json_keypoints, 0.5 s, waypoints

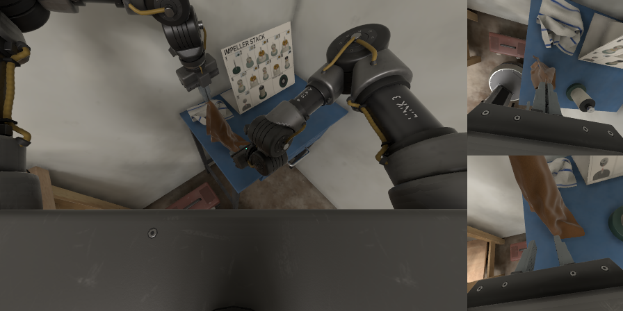R 418 -14 908, 54 39 -75, 59 -81 0, 36. L 552 93 1055, 8 -11 -99, 58 -81 13, 3. Base. Head 0 62. Camera 115 0 1441, 47 0 -88, 0 -100 0
{"right": {"points": [353.5, -61.2, 997.7, 401.9, 8.2, 908.1, 434.6, -36.8, 908.1]}, "left": {"points": [542.9, 105.7, 1174.3, 558.5, 83.5, 1056.8, 545.5, 101.7, 1053.8]}, "base": [0.0, 0.0, 0.000], "head": [-0.001, 1.081]}

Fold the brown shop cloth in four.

{"right": {"points": [351.4, -62.7, 984.4, 409.1, 13.5, 906.6, 441.7, -31.5, 906.6]}, "left": {"points": [540.4, 104.6, 1227.8, 558.7, 78.6, 1111.5, 545.2, 97.4, 1107.6]}}
